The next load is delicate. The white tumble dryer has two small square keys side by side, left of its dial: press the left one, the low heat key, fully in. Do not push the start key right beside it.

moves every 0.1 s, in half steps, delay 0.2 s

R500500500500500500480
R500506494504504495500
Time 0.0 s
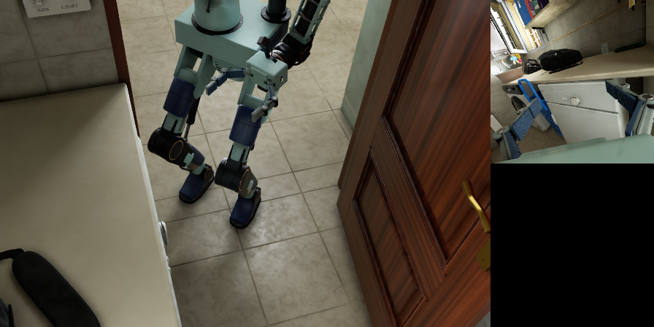C550 R501726482437507423423505564138e558633541

R499514485508508486461
R497522475512512479500
R498528467516516474460
R499532459517518472500
R498536454517518472469
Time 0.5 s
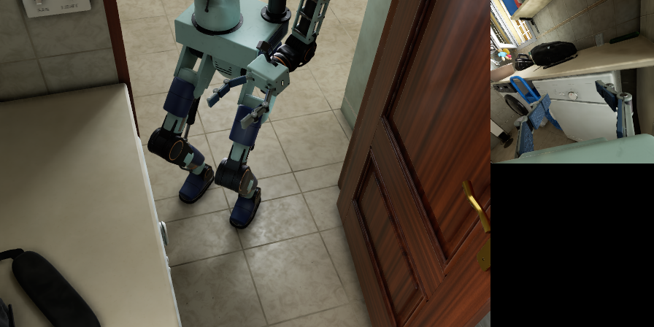C550 R501730477432523430430509571091e550627537

R496542443517518472500
R494548431517518472466
R492552420514518475500
R490554415512518481472
R488556410509516487500
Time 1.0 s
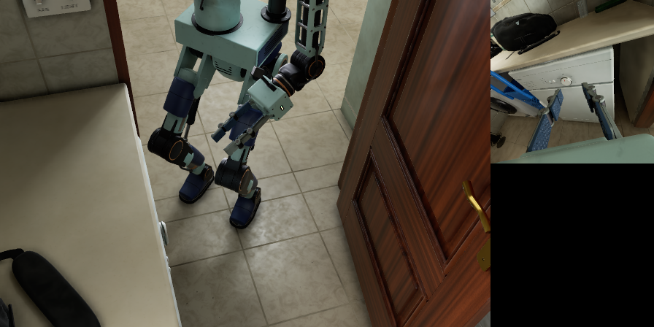C550 R499742460429549449448513584039e538625524

R484554408505514491467
R484552408502512494500
R485550406500512494500
R483550406500510494500
R482548407500510494500
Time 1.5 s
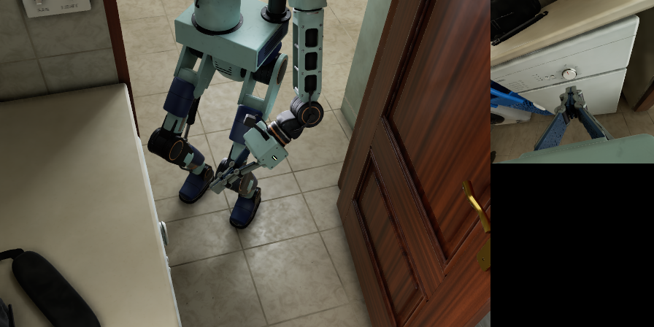C550 R495756435427557462462512592000e534640504

R480548407499508491500
R476548407498506489500
R475546413498506489500
R477542420497504490500
R478536434497502492500
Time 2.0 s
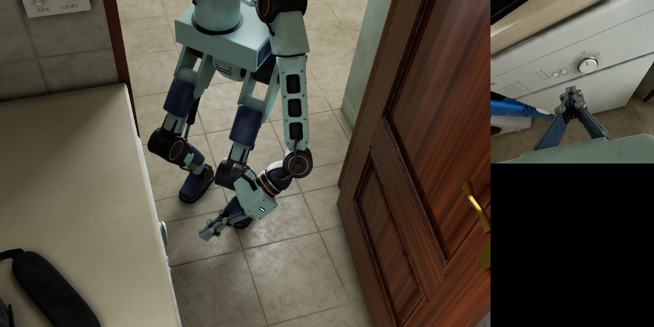C550 R488769410428563470472514595000e524660489

R481528450496500494500
R489518468
hold
hold
hold
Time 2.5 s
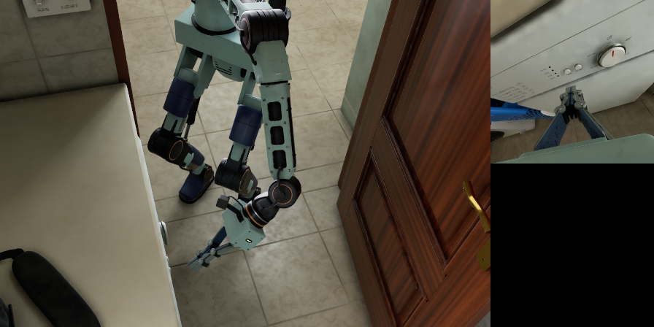C550 R484775398430565470474517595000e518671484

hold
R498500499
R494500498
R491502496
R489504496
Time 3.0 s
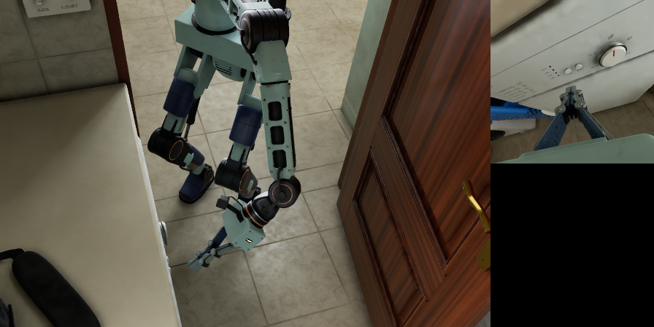C550 R484775398431565469474517595000e518671484

R489502496
R490502498502500501500
R493502497
R493502497
R491502496500498500500
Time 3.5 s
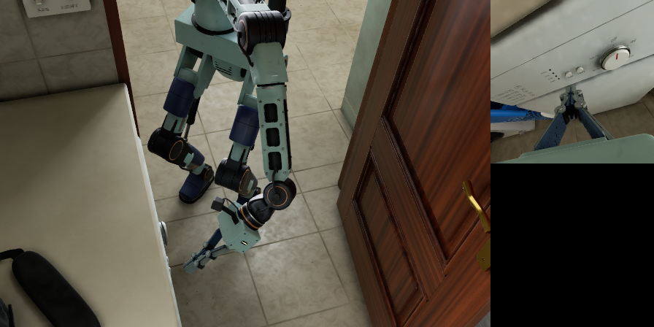C550 R481776397430565470474516595000e517672483

R489502496
R489500496
R491500496
R491502496
R490502498
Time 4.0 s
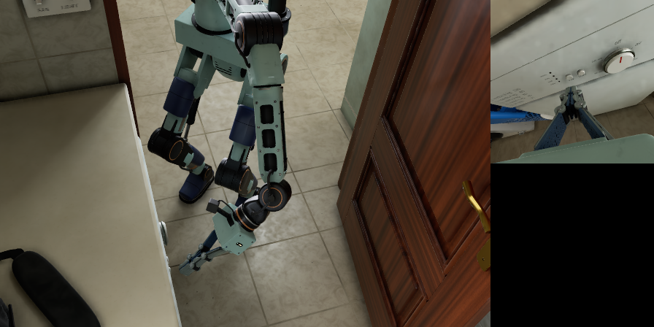C550 R478776396431565469473516595000e516672483

R490502498
R491500496
R491500496
R491500496
R491500496
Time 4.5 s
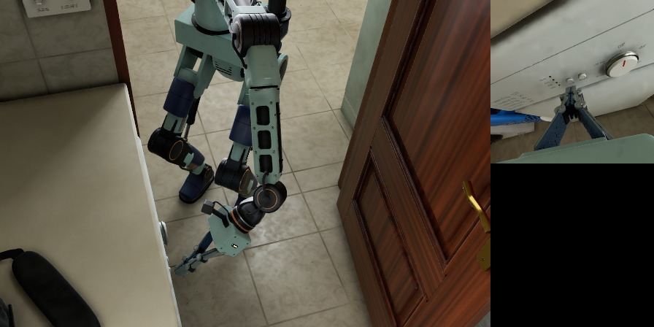C550 R475777395431565469473516595000e514673482

R490500498
R492500499
R493500497
R493500497
R493500497
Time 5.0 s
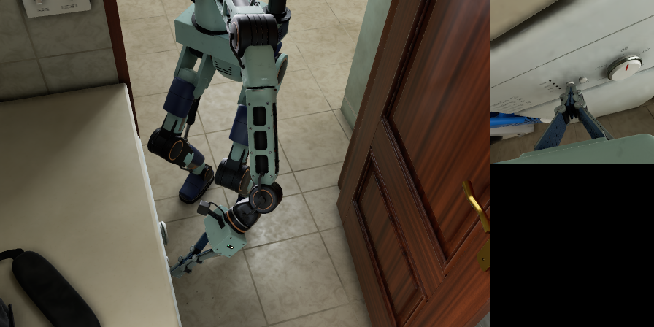C550 R473777395431565469473516595000e513673482

R493500497
R491500496
R500500500
hold
hold
hold
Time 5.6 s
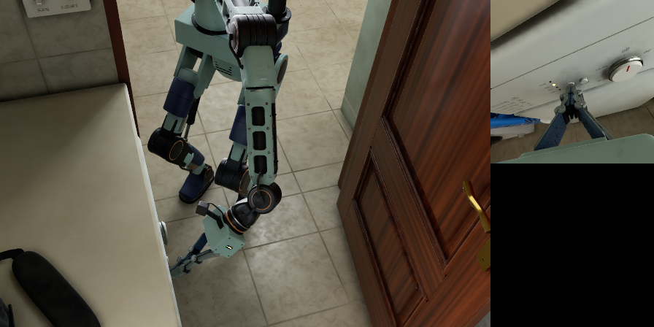C550 R473777395431565469473516595000e513673482

R498500499
hold
R500500500
R519500505
R544498513502500501540
R569492522502500501540
R582482527500500500540
R585470530500500500540
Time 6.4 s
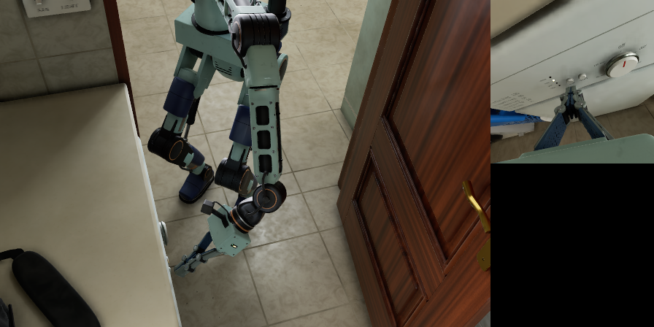C550 R479776397431565469473516595005e517672484

R580464531500500500540
R568464528500500500540
R553466523500500500540
R530478512502500501540
R511492504502502501540
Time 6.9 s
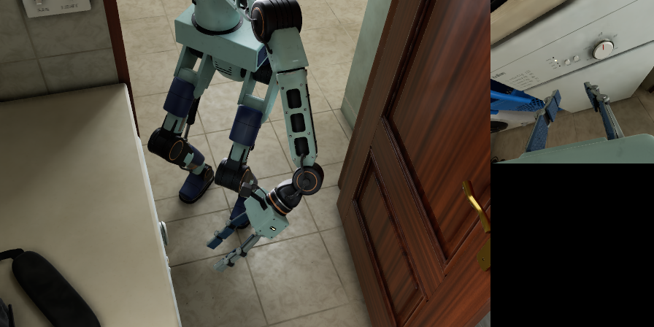C550 R500768404431565468472517595073e527663489

R500502500500502500540
R500502500500500500529
hold
hold
hold
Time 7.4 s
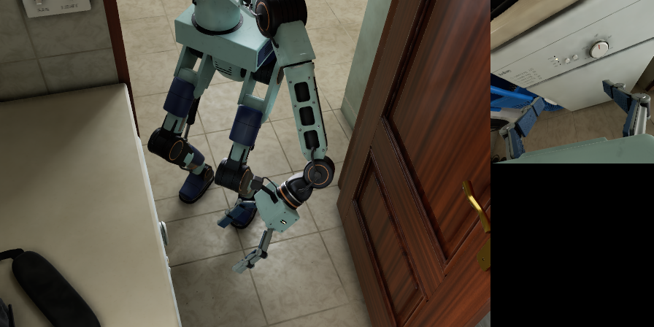C550 R503766405431565469473516595138e527663490

hold
hold
hold
hold
hold
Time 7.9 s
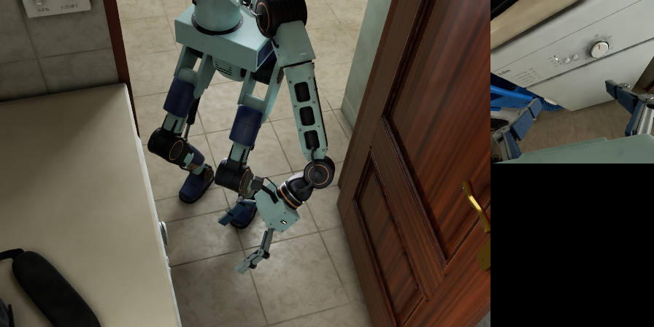C550 R503766405431565469473516595138e527663490

hold
hold
hold
hold
hold
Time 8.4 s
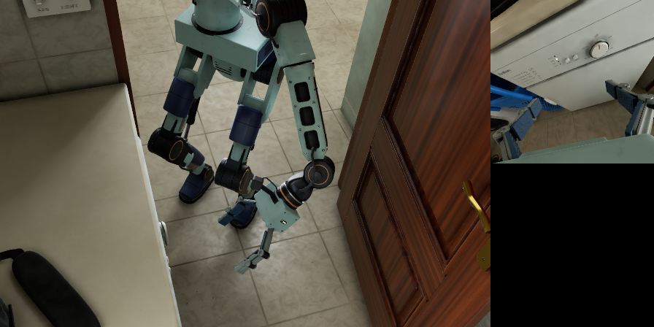C550 R503766405431565469473516595138e527663489

done
